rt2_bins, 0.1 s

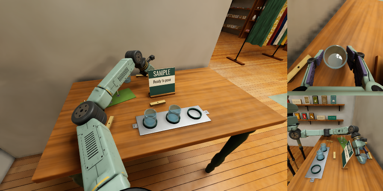R 931 -212 886, 36 -61 -71, -86 -51 0, 65. Base. Camera 240 -14 1289, 77 -13 -63, -17 -99 0

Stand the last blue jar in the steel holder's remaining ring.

0 128 128 128 128 128 128 153 128 128 128
